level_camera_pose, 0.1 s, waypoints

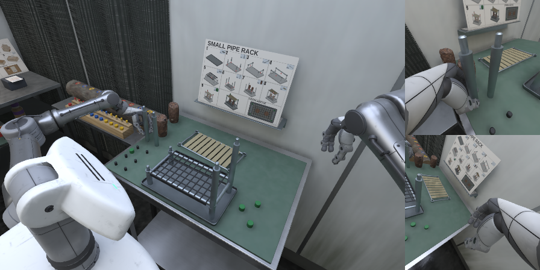R 379 409 481, 0 100 -1, 6 1 100, 35, tips 14 25 134, 26 77 136, 6 76 135, -11 43 71. L -249 677 916, 33 88 -35, -73 0 -69, 14, tips 16 -34 134, 26 -64 135, 6 -66 135, -11 -44 63. Base. Camera 745, 3 60 80, 100 -4 0
R595602370500600499506501600035t500500500i500500500m500500500r500500500 L438669479533588465427500431014t500500500i500500500m500500500r500500500 B500500500

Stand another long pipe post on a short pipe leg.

Rm500499500 L438657479533588465427500431001t501486496i499507498m500507497r500500498 B500500501
